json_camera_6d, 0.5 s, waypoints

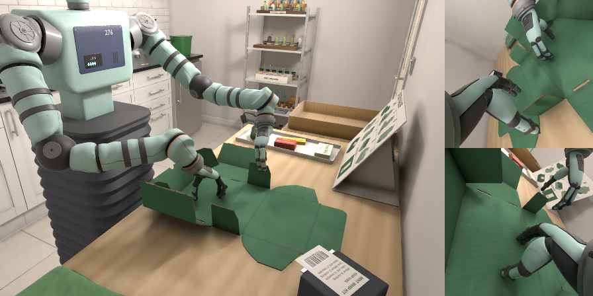R -44 143 927, -6 92 39, 93 -9 35, 61, tips 13 3 104, 18 76 105, 4 76 105. L 128 48 972, 16 93 32, 24 -35 90, 69, tips 13 4 104, 18 -77 105, 4 -77 105. Base. Camera 528, 2 -91 -41
{"right": {"position": [-0.044, 0.143, 0.927], "rotation": [-0.355, -0.383, 0.853, 0.933, -0.085, 0.350], "gripper": 0.061, "thumb": [0.013, 0.003, 0.104], "index": [0.018, 0.076, 0.105], "middle": [0.004, 0.076, 0.105]}, "left": {"position": [0.128, 0.048, 0.972], "rotation": [-0.958, 0.065, 0.280, 0.240, -0.354, 0.904], "gripper": 0.069, "thumb": [0.013, 0.004, 0.104], "index": [0.018, -0.077, 0.105], "middle": [0.004, -0.077, 0.105]}, "base": [0.000, 0.000, 0.000]}

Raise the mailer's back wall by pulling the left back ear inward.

{"right": {"position": [-0.046, 0.150, 0.930], "rotation": [-0.359, -0.387, 0.849, 0.929, -0.063, 0.364], "gripper": 0.062, "thumb": [0.013, 0.003, 0.104], "index": [0.017, 0.076, 0.105], "middle": [0.004, 0.078, 0.107]}, "left": {"position": [0.128, 0.075, 0.982], "rotation": [-0.958, 0.066, 0.278, 0.237, -0.357, 0.903], "gripper": 0.051, "thumb": [0.013, -0.006, 0.105], "index": [0.018, -0.068, 0.105], "middle": [0.004, -0.068, 0.105]}, "base": [0.000, 0.000, 0.000]}
